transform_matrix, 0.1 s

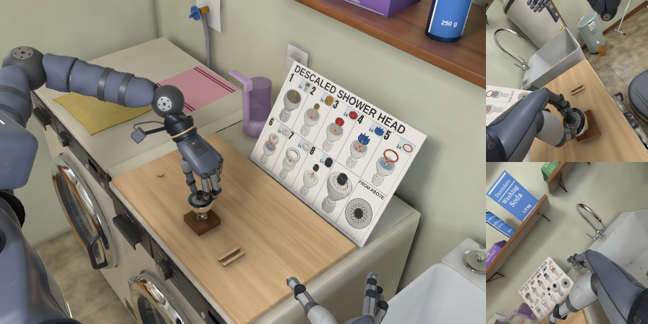R 457 -272 316, 50 86 -10, 86 -51 -6, 96, tips 15 -12 123, 21 106 124, 4 106 125, -13 107 122, -28 104 102. L 496 185 120, 0 1 -100, -22 98 1, 26, tips 15 -26 124, 24 -67 125, 7 -67 125, -10 -41 64, -21 -38 58. Camera 88 -569 930, 44 63 -64, 82 -57 0
right matrix: 0.105 0.859 0.502 0.457 0.051 -0.509 0.860 -0.272 0.993 -0.065 -0.097 0.316; gripper: 0.096; thumb: 0.015 -0.012 0.123; index: 0.021 0.106 0.124; middle: 0.004 0.106 0.125; ring: -0.013 0.107 0.122; little: -0.028 0.104 0.102
left matrix: -0.976 -0.217 -0.001 0.496 -0.217 0.976 0.006 0.185 0.000 0.006 -1.000 0.120; gripper: 0.026; thumb: 0.015 -0.026 0.124; index: 0.024 -0.067 0.125; middle: 0.007 -0.067 0.125; ring: -0.010 -0.041 0.064; little: -0.021 -0.038 0.058

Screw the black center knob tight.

right matrix: 0.106 0.858 0.502 0.457 0.050 -0.509 0.859 -0.273 0.993 -0.066 -0.097 0.316
left matrix: -0.857 -0.515 0.004 0.496 -0.515 0.857 0.002 0.184 -0.005 -0.001 -1.000 0.121; ring: -0.010 -0.041 0.065; little: -0.021 -0.038 0.059
